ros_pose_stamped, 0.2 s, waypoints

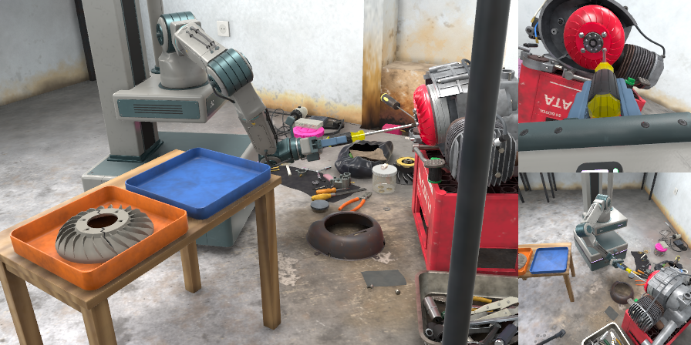R 572 -72 351, 97 13 19, 5 -91 41, 31. Base. Camera 747 -1588 952, -25 87 -42, 97 25 -6
pose: {position: {x: 0.5718, y: -0.0716, z: 0.3510}, orientation: {x: 0.612, y: 0.177, z: 0.762, w: 0.111}}
gripper: {position: 0.0308}
base: {forward: 0.0000, left: 0.0000, turn_left: 0.000}

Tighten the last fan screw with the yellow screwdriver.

pose: {position: {x: 0.5720, y: -0.0681, z: 0.3509}, orientation: {x: 0.635, y: 0.022, z: 0.768, w: -0.080}}
gripper: {position: 0.0211}
